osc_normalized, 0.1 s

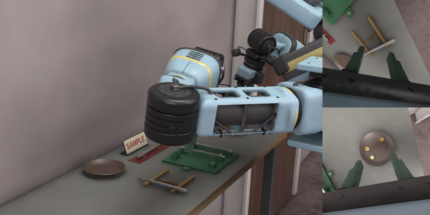R 462 -299 117, 29 -3 -95, -12 -99 -1, 60. L 402 209 126, 22 -3 -98, -65 74 -17, 50. Base. Camera -168 1343 570, 48 -84 -27, -87 -50 3

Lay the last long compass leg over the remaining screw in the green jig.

[0.000, 0.000, 0.000, 0.000, 0.000, 0.000, -0.09, 0.021, 0.011, -0.026, -0.044, 0.021, 0.216, 0.15, 0.000, 0.000, 0.000]
